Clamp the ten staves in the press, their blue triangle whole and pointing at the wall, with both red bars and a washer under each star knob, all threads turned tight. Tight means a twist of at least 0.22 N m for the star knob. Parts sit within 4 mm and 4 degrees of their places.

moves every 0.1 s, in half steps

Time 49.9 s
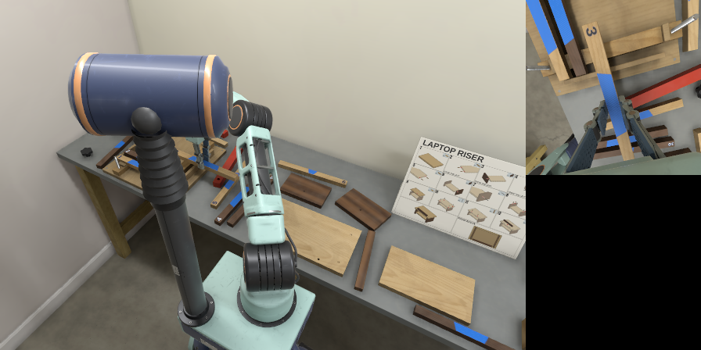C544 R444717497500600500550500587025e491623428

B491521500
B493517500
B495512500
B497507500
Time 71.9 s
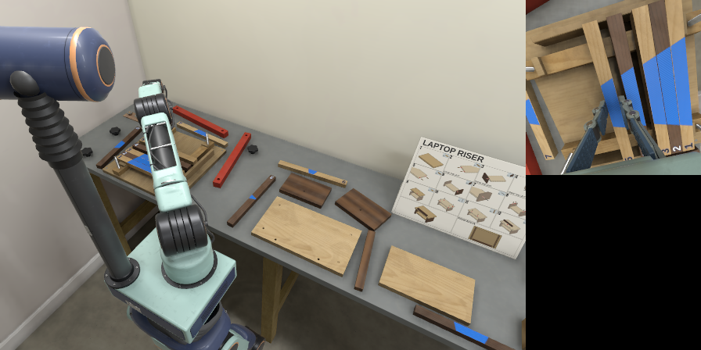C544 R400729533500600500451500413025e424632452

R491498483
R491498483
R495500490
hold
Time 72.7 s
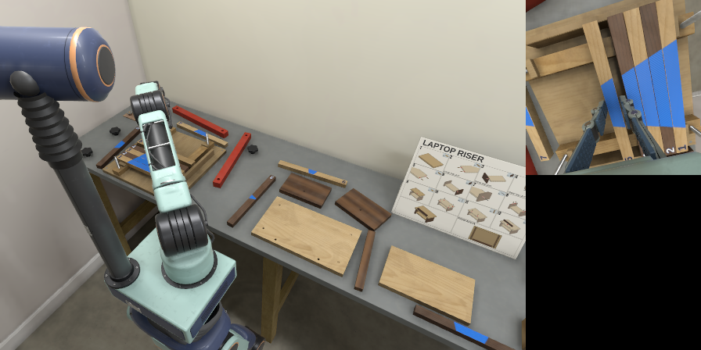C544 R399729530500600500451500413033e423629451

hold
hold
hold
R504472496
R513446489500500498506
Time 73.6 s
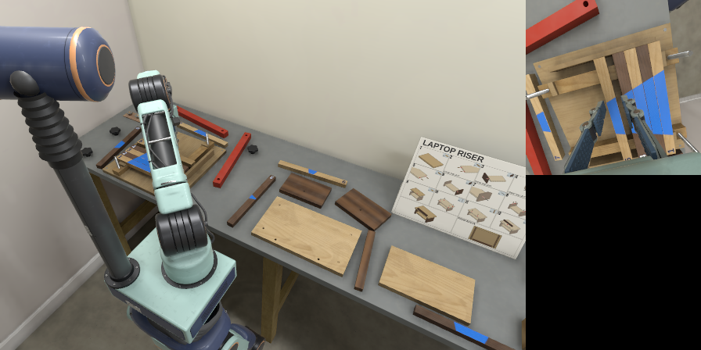C544 R411719520500600501451501413036e429612442

R583502434
R583502432e547446463
R585502432
R583502436
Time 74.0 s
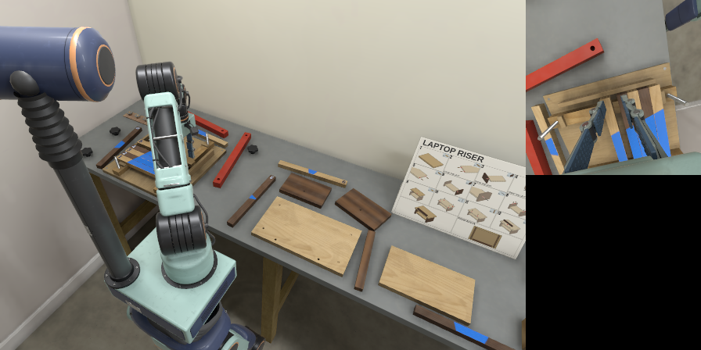C544 R430720505500600501451501413036e439599434

R581502436
R583502436498500500500
R585502434
R585502434
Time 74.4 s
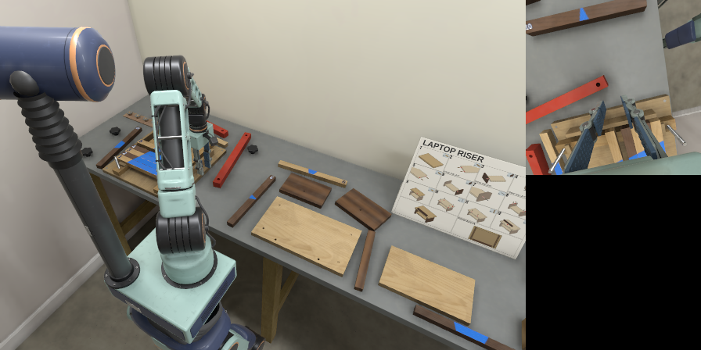C544 R446720493500600501451501413036e447592426

R585502434
R585502434
R583502434
R583500434
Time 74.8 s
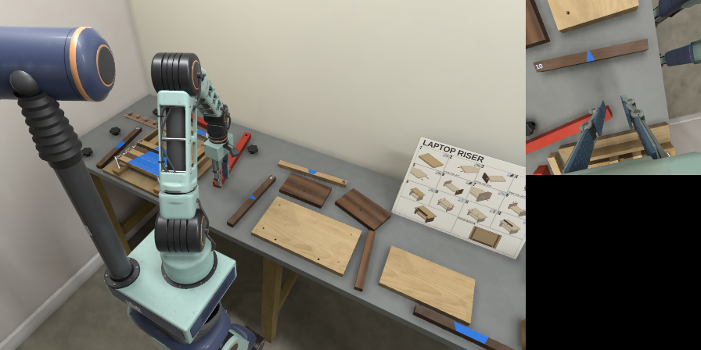C544 R467721477500600501451501413036e455587418

R583500436
R585502436
R583502434
R583502434
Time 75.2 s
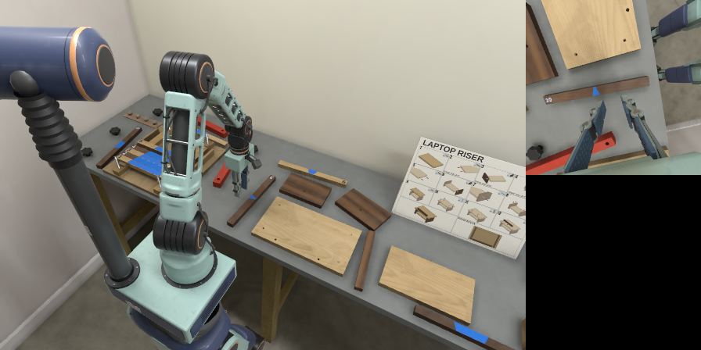C544 R485721463500600501451501413036e462584411

R583502436
R583502436498500500500
R583502436
R577502439
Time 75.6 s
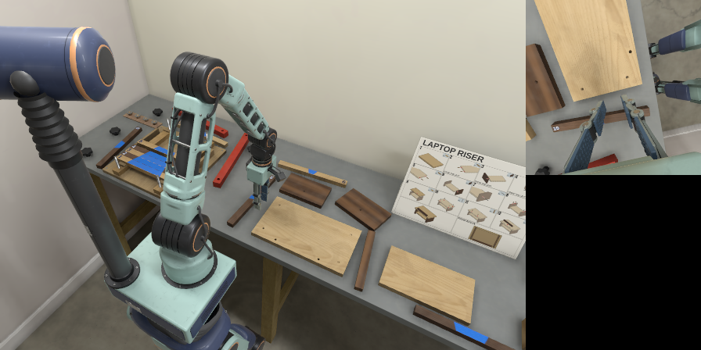C544 R503721449500600500451500413036e469583406

R549500461
R515500489
hold
hold
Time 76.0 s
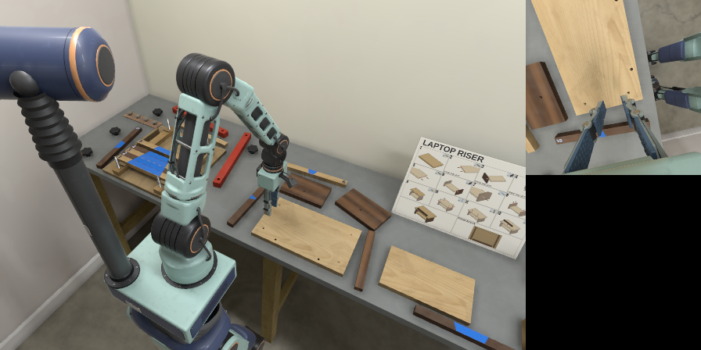C544 R510721444500600500451500413036e471583405

R536500473
R570502445
R587502432
R585502434
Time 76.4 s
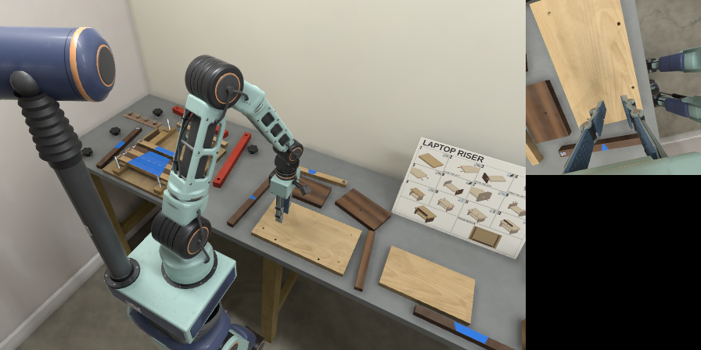C544 R522722435500600500451500413036e477583403

R583502434
R583502434
R583502434500500500500
R583502434
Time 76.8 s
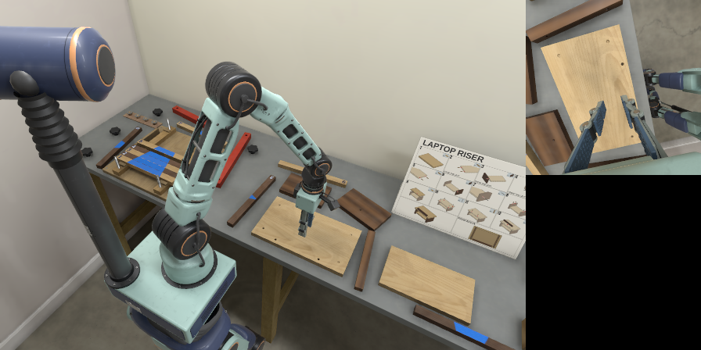C544 R540722420500600500451500413036e487586400

R583502434
R585502434
R583502436e552522476
R585502434
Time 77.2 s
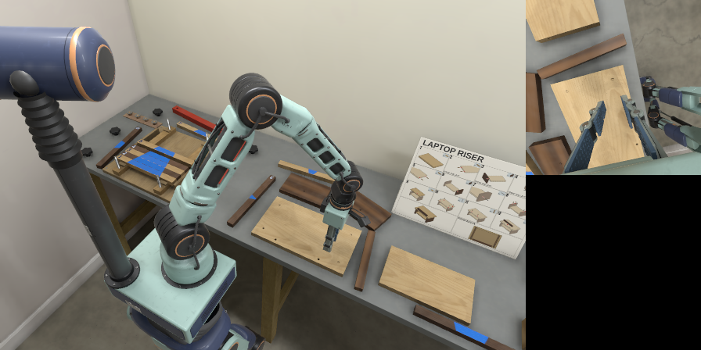C544 R559723406500600500451500413036e498590395

R583502434
R583502436
R583502436
R583502436
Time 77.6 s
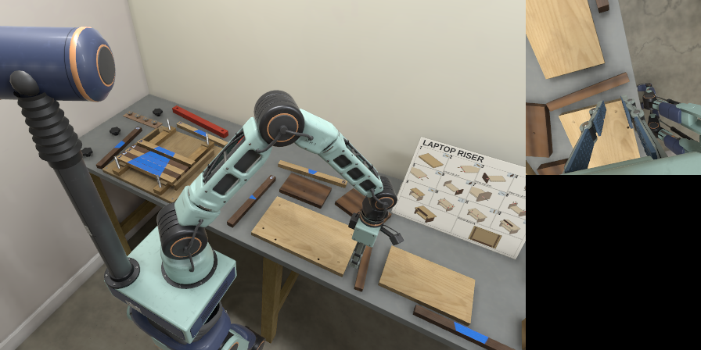C544 R577723392499600500451500413036e510597390

R585502434
R583502436
R585502434
R585502434
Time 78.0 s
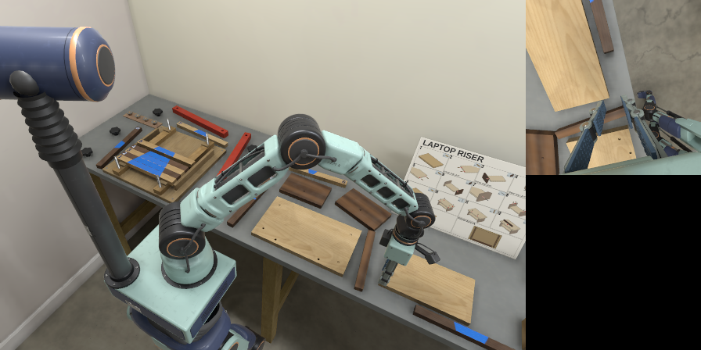C544 R594723379499600500451500413036e522608384

R583502436
R583502436
R585502436
R583502438
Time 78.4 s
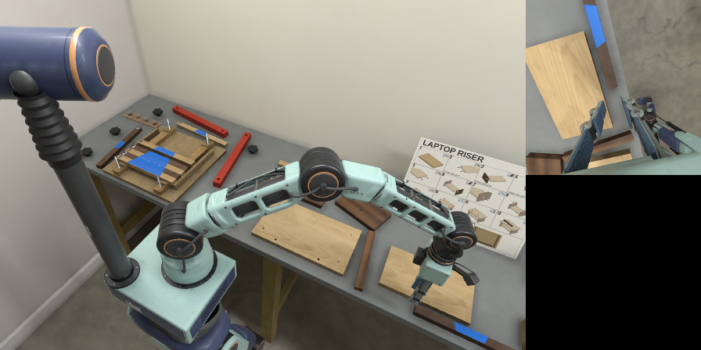C544 R612724365499600500451500413036e533624375

R570502447
R553502460
R530500480
R512498495
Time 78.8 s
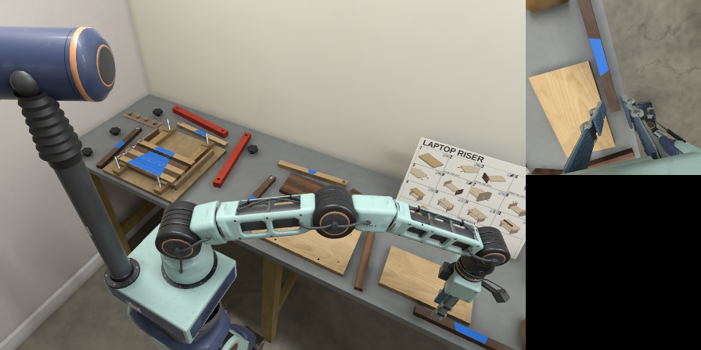C544 R625724354499600501451500413036e540642368

hold
hold
hold
hold
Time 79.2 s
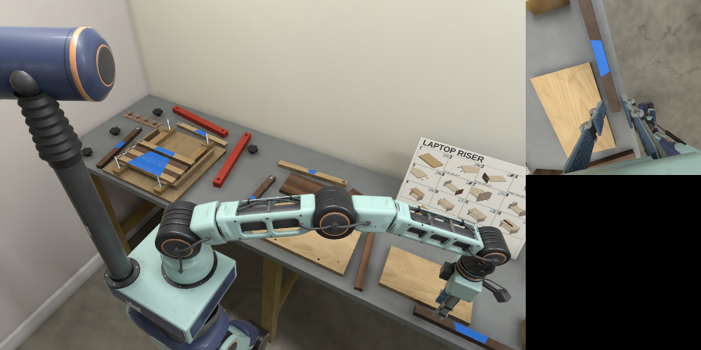C544 R626724355500600500451500413036e540642368

B500498500
B500493500
B500486500
B500479499
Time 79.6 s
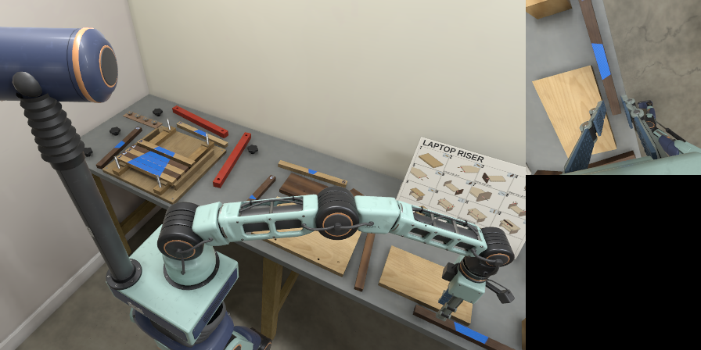C544 R628724353500600500451500413036e542641366

B501473499
B501470500
B501468500
B500467499
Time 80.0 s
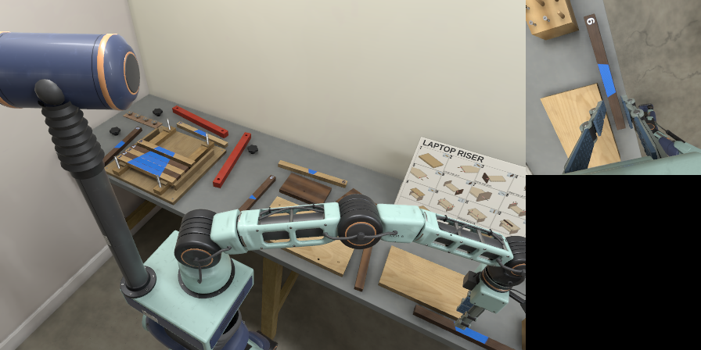C544 R639724347500600500451500413036e553641360

B500469499
B501473500
B501478500
B500484499
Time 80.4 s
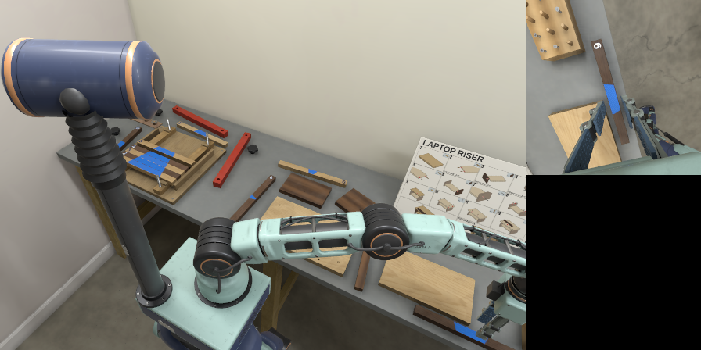C544 R650724341500600500451500413036e564642354

B500491499
hold
hold
hold
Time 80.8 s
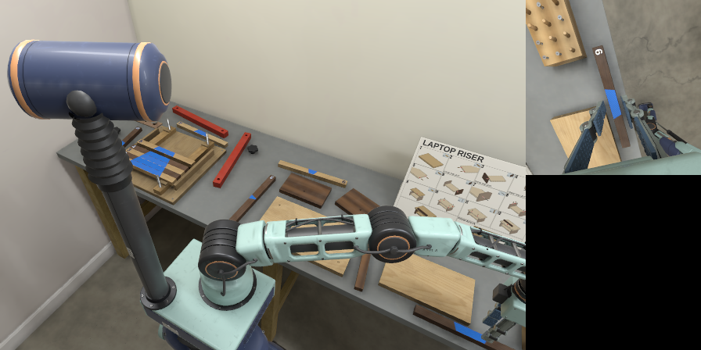C544 R652724340500600500451500413036e566642353

hold
hold
R502518500
R504534502
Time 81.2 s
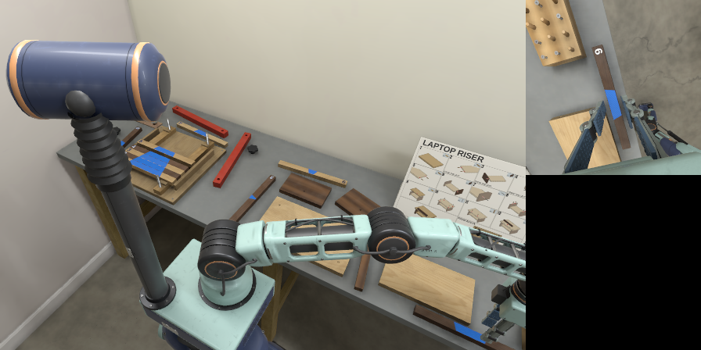C544 R652727340500600500451500413036e566642353

R504530502
R502512500
hold
R500500500
hold
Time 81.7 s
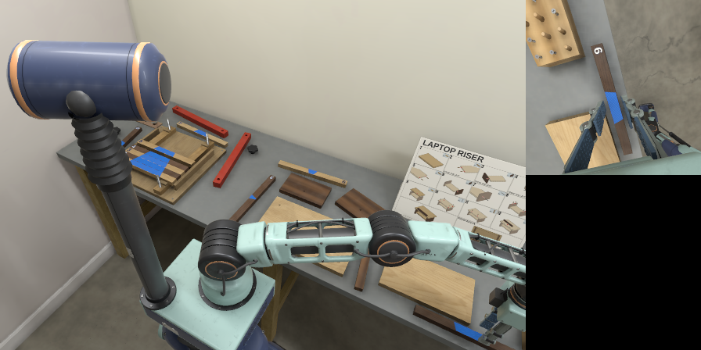C544 R653729340500600500451500413036e567645353

hold
hold
R504516500
R506532502
R504536502
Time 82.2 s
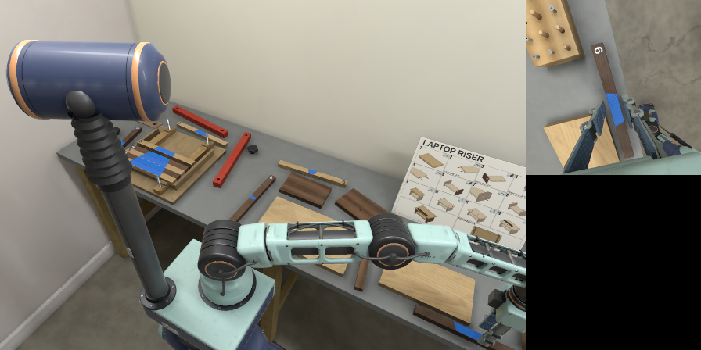C544 R653731340500600500451500413036e568648353

R502530502
R500528500
R502526500
R500514500
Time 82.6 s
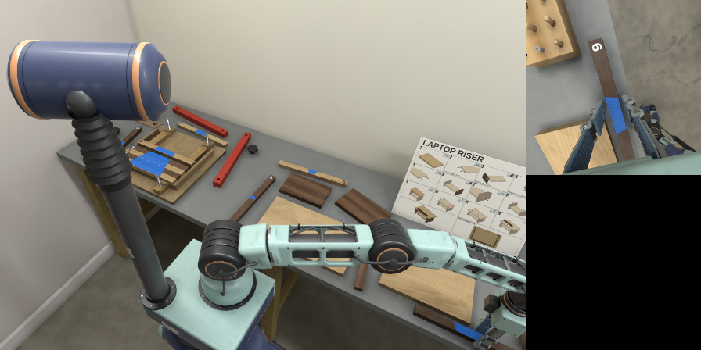C544 R654739340500600500451500413036e568652352

R500506500
R500500500
R500500500498500500479
hold
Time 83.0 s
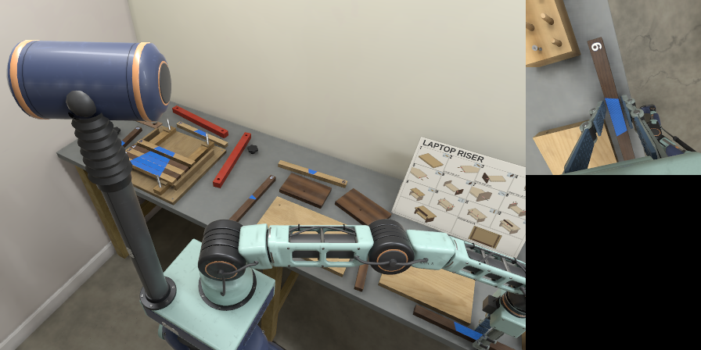C544 R654740340500600500451500413035e568652353

hold
hold
hold
hold
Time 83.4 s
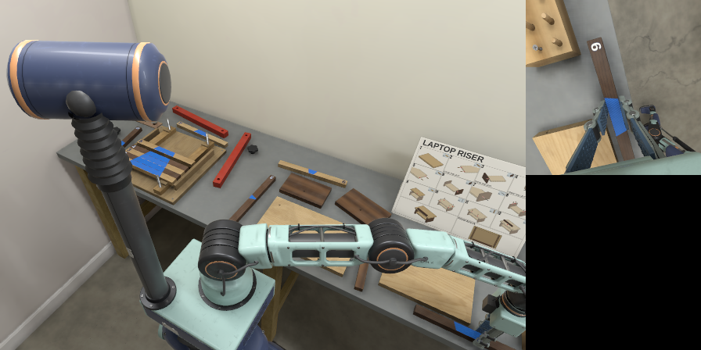C544 R654739340500600500451500413025e568652353

hold
hold
R500470500
R498438502500498500500
R485414511502492500500
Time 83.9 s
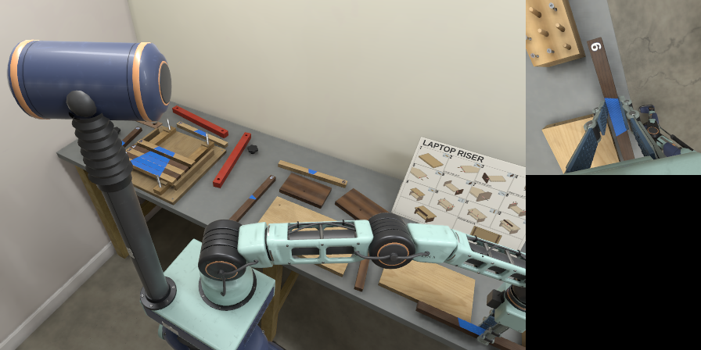C544 R654733340501600499451500413025e567648353

R468414522502486502500
R449440536500476502500
R430476549500466502500
R418494558500460502500
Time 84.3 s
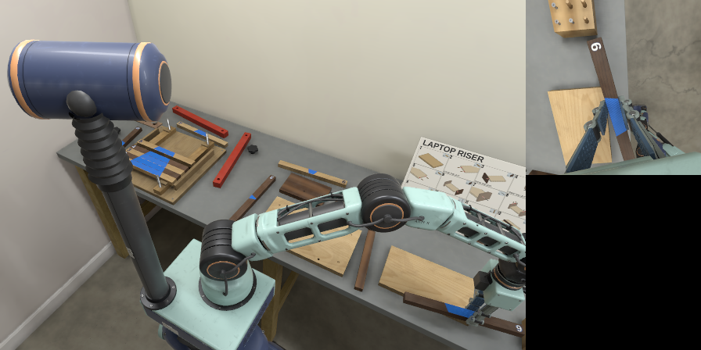C544 R641721349501600500471500404025e560624359

R411496562500458502500
R407498565500456502500
R407498565500458504500
R409498566500458504500
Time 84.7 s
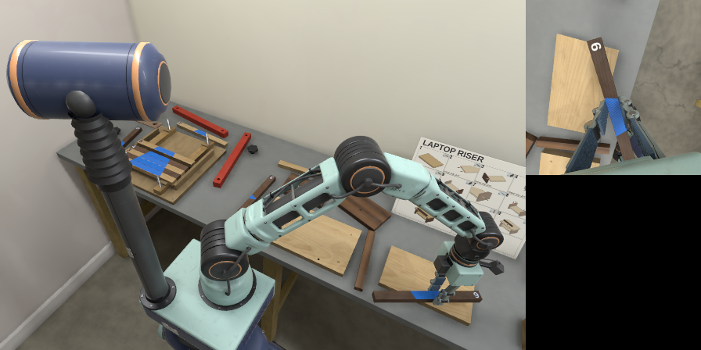C544 R621720363501600500503500400025e547606366

R411498564500458504500
R411498562502456502500
R409498564502456502500
R409496566500456502500
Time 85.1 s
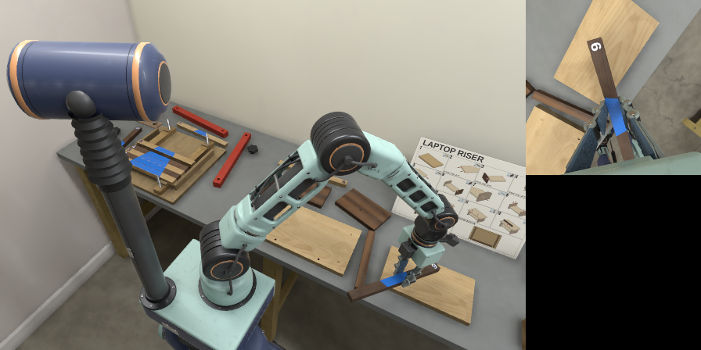C544 R602720377501600500536500407025e535595369

R411496566500458502500
R413498564500458502500
R411498564500456504500
R411498562500458502500
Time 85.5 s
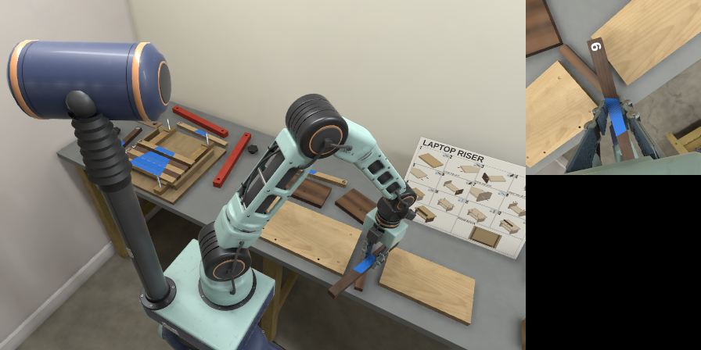C544 R582719391501600500564499424025e524588372

R411498564500458502500
R411496564502458502500
R413496564502458502500
R413498564500458502500
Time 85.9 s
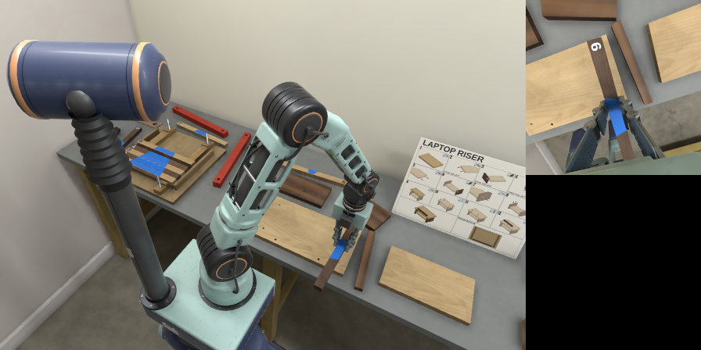C544 R563719405501600500585499448025e514583374

R411498564500456502500
R411498566500456502500
R411496566502458502500
R411498564500458502500
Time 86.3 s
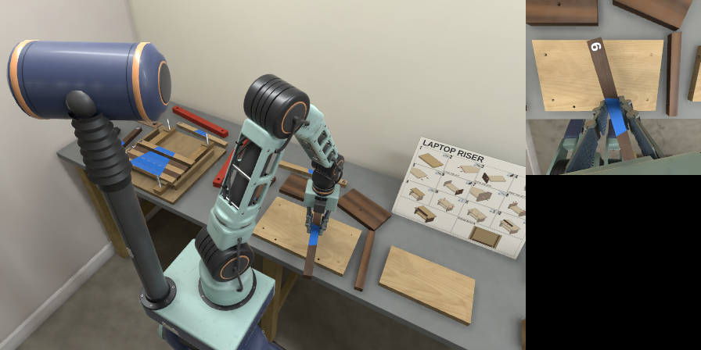C544 R545718418500600500597500475025e506581377

R413498562500456502500
R411498564502456502500
R411498566502456502500
R411498566500458500500
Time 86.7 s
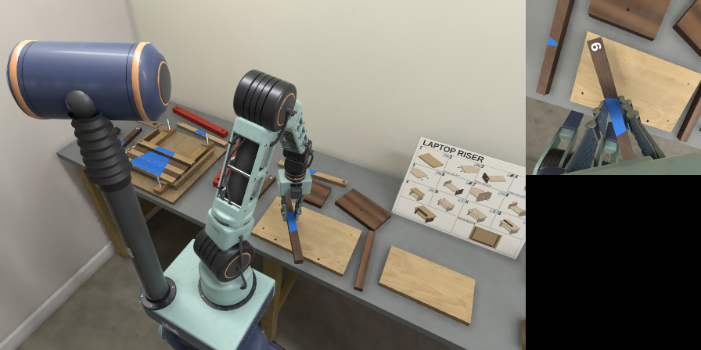C544 R523718433500600500599500512025e501580381

R411498566500458500500
R413498564502458502500
R413496564502456502500
R411498564500456502500
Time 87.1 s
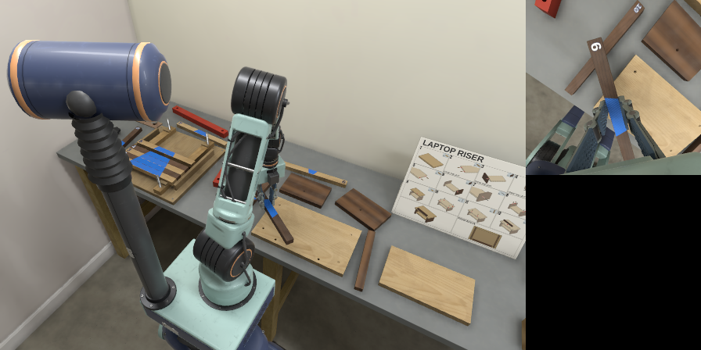C544 R503717447500600500590500544025e498582388

R411498564500458500500e501516540
R413498566502458500500e501518544
R411498566502456502500
R411498566500456502500
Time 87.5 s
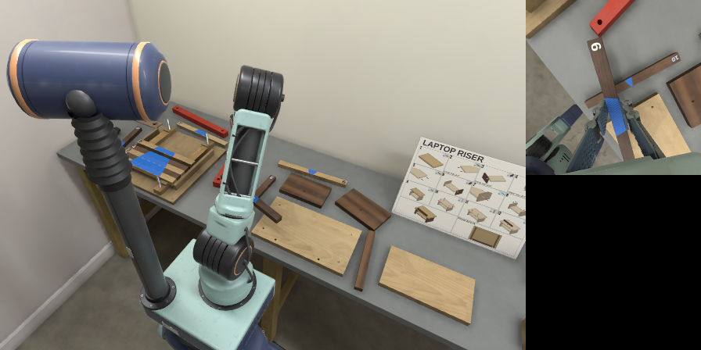C544 R484717461500600499571500571025e498586398

R411498564502458500500
R422498557502462500500
R441498544502472502500
R466498526500484502500
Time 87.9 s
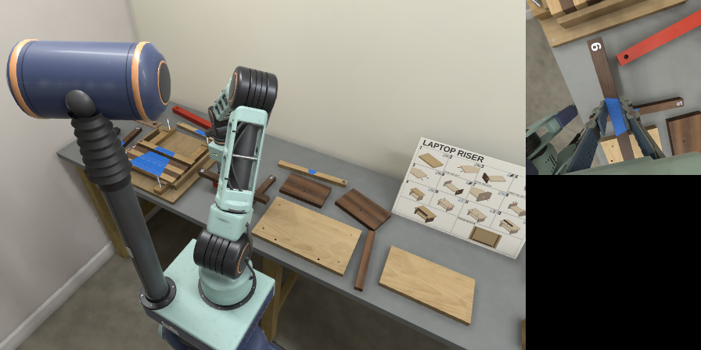C544 R468717472500600500551500586025e495591408

R487498509
R498500500502498500500
hold
hold
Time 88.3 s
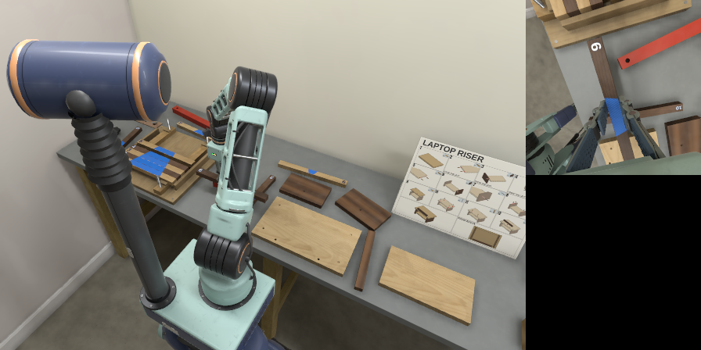C544 R468717472500600500549500587025e495592409

R500498502
B500503500
B500510500
B500519500
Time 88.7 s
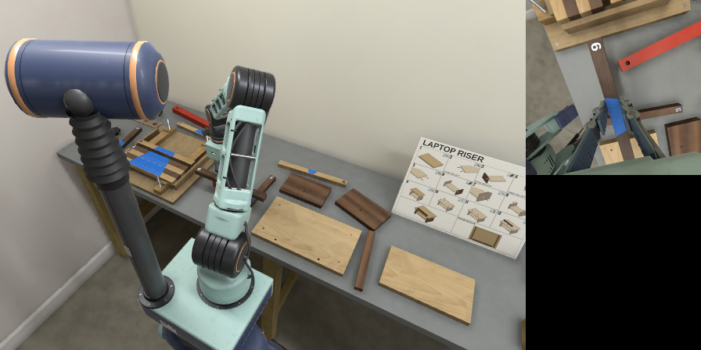C544 R466717474500600501550500587025e493592410

B500525500
B500529500
B500529501
B500525501
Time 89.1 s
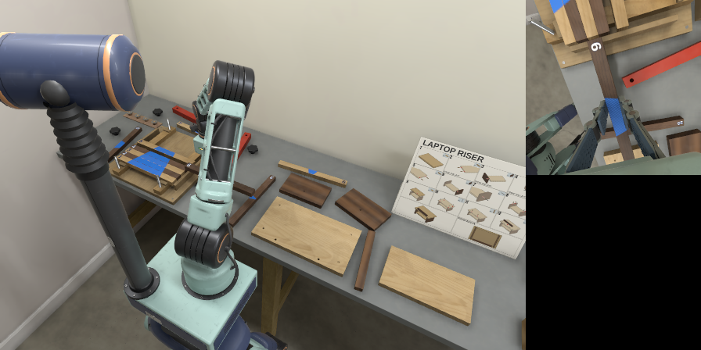C544 R454717480500600500549500587025e483592416

B500519500
B500511500
hold
B501502500
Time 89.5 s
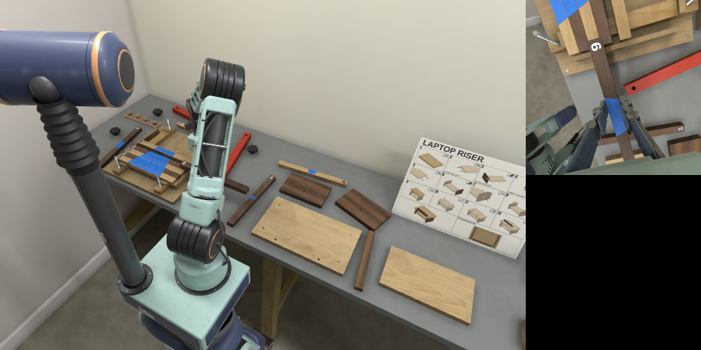C544 R451717482500600500549500587025e478592419

B503506500
B504512500
B505516500
B506520500
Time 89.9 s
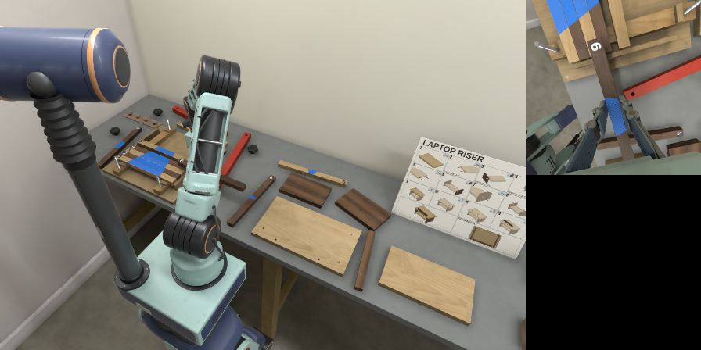C544 R447717486500600500549500587025e475592422

B508523500
B509527500
B510529500
B511532500
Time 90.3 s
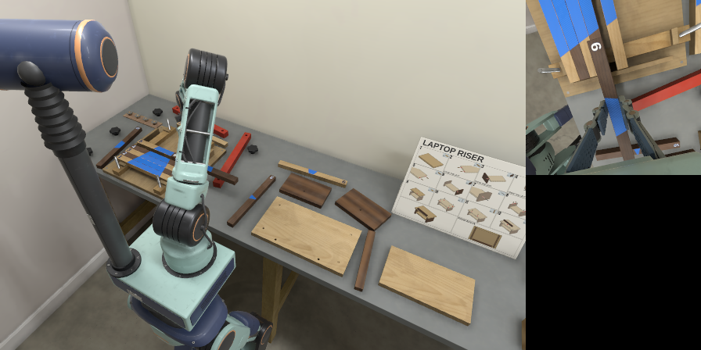C544 R439717496500600500549500587025e467592431

B512533500
B512535500
B513537500
B513538500
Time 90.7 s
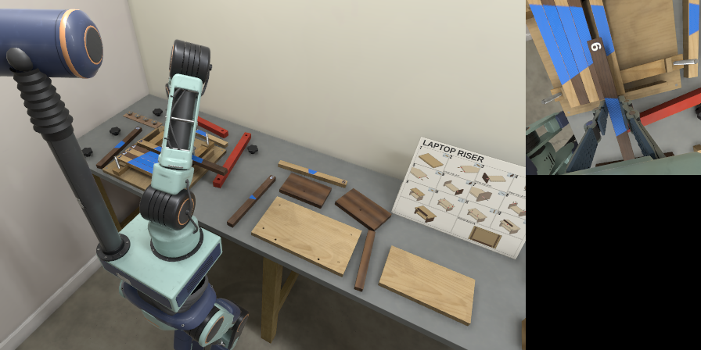C544 R428717508500600500549500587025e456592443

B513537500
B513537499
B513537499
B512536500
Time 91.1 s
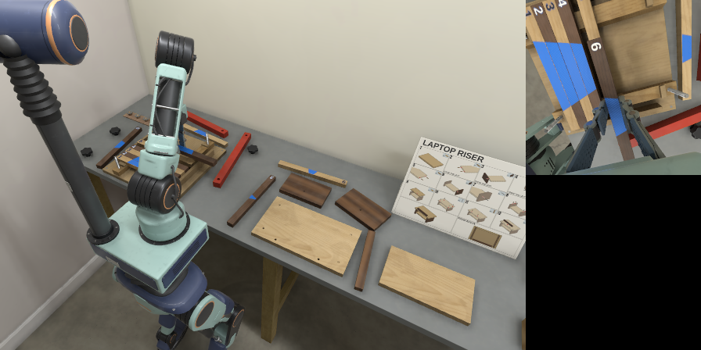C544 R417717521500600500550500587025e445592456

B512535500
B512534500
B511531500
B510528500
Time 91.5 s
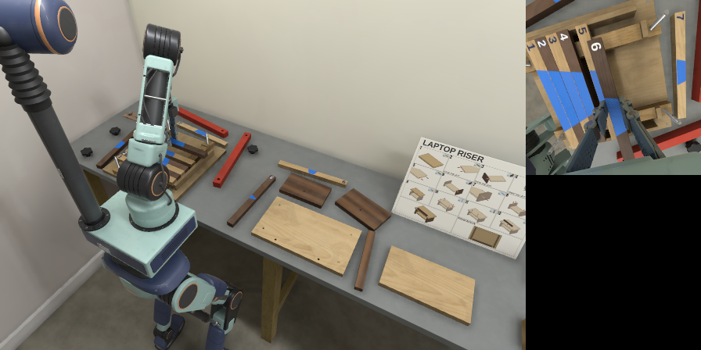C544 R407717533500600500550500587025e435592468

B508525500
B507523500
B506519500
B505515500
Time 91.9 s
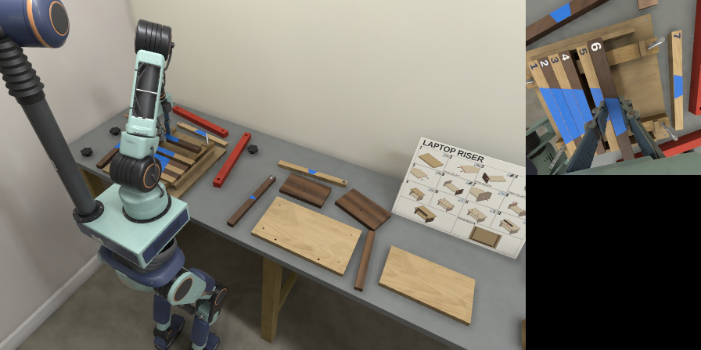C544 R400717539500600500549500587025e427592476

B504511500
B503507500
hold
hold
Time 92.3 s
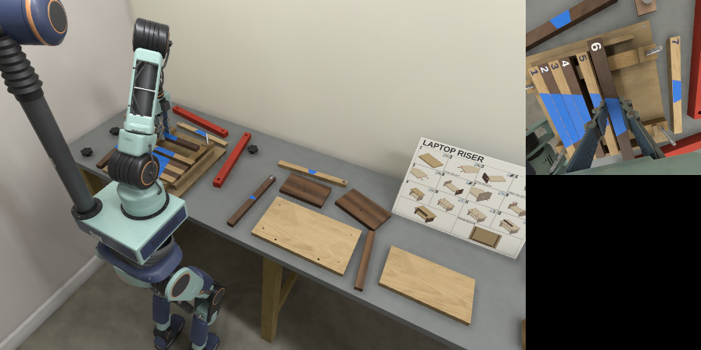C544 R398717542500600500550500587025e425592479

hold
hold
hold
R504512500
R506524498
